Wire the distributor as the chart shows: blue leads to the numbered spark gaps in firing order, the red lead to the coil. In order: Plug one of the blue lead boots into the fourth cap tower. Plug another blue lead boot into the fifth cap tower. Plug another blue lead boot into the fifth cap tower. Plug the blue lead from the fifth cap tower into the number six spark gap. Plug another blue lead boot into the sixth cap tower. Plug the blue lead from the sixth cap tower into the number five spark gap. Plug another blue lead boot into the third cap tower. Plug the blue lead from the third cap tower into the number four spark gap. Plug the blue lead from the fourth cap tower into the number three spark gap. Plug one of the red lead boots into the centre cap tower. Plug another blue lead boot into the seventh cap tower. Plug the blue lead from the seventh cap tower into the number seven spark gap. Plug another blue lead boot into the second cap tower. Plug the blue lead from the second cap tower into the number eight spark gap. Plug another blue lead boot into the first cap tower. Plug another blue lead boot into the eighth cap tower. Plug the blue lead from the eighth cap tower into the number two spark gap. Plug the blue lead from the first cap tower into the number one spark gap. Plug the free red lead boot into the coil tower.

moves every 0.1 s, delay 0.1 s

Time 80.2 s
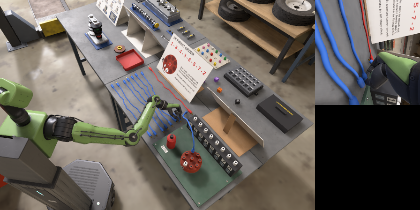C554 R536818452546570445577499564000t508537622i516557624m507544565r490542558e463784397

Ri507469482r500501499
R500504500t513532484m500500499
R500500500t513533483i507468481
R500495501t513534483i508467480r500500499
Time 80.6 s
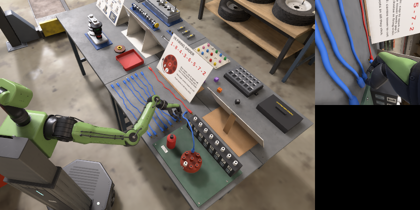C554 R536817452546569445577499564000t508540621i517553623m507545564r490543557e463784397

R500492501499500499500t513533483i507468480
R501489500t510520489i503487493
R500487500499500499500i502488493
R499489500499500499500t505488508i496517510m500499511r500497510
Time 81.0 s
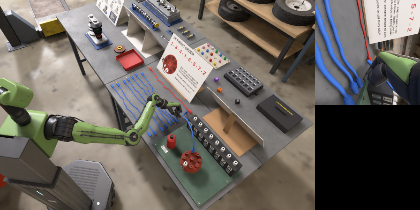C554 R537814452547568444577499564000t510553617i520538616m507545564r490543556e463783397

Rt505487508i497515509
Ri497512507
Rt506490504i498510504
Rt506480503i497521503
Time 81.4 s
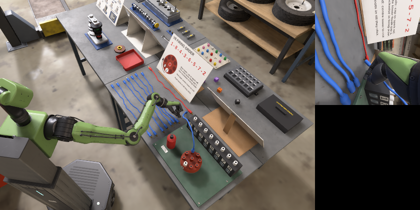C554 R536812452547568444577499564000t507549621i518544623m507544574r490540566e464782397

Rt506476503i498525503
hold
Rt503490501
Ri499503500
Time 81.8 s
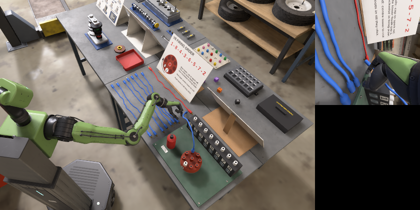C554 R536812452547568444577499564016t513525624i516568626m507544574r490540566e464782397

Rt502499500i499500500
Rt501500500i499500500
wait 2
R489496497500503500500
R479493493499506500500
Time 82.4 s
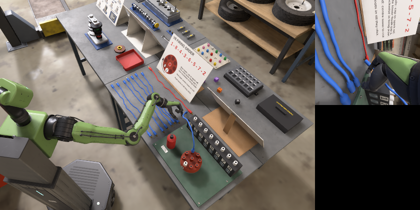C554 R536812452547568443577499563017t515524624i515569626m507544574r490540566e464782397

R475492491499506500500
R478493491499506500500
R486496494499504500500
hold
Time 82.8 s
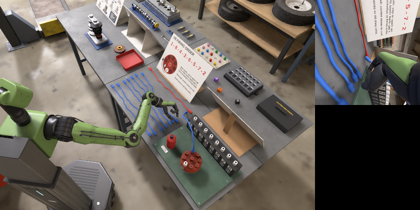C554 R527809449542567439582500557017t515524625i515569626m507544574r490540566e464782394

hold
hold
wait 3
R501505501501500500500
R502511502502500501500
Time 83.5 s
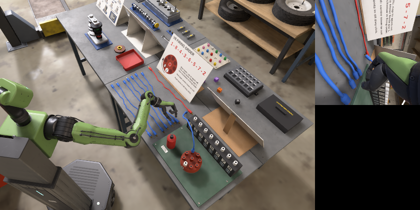C554 R526809448542567438583500556017t515524625i515569626m507544574r490540566e464782394

R502517501502500502500
R501519501502500502500
R500517501502500501500
R499514500t501501500i501498500
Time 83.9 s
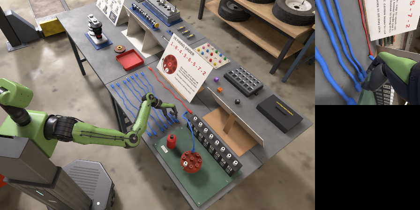C554 R527815449540569440583500556017t514525624i515569626m507544574r490540566e463785395

R498512498
R497509496t501503500i501496499
Rt502504500i501496499
R499509497i501496499
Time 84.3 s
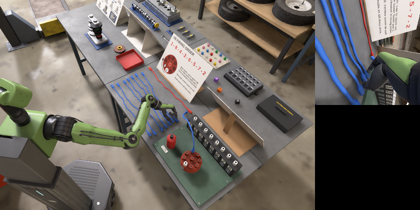C554 R526816449542570442582498557015t513529624i514574626m507544574r490540566e463785393

Rt502502501i501498500
Rt501502501i501499500
Ri502499500
Rt501504500
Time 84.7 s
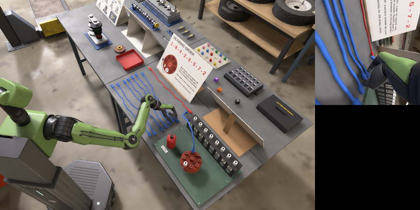C554 R526817449542570442582498557013t514533625i513578625m507544574r490540566e463785393

Rt501505500i502499500
Rt501502500i502499500
Rt501505498i503491500m500500499r500500499
Rm500500498r500501498
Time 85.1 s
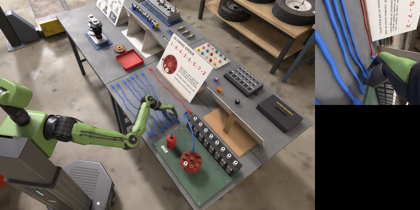C554 R526817449542570442582498557012t515536625i513581625m507544574r490540566e463785393

Rm500500497
Rt500502499i502492500
Rr500500499
hold
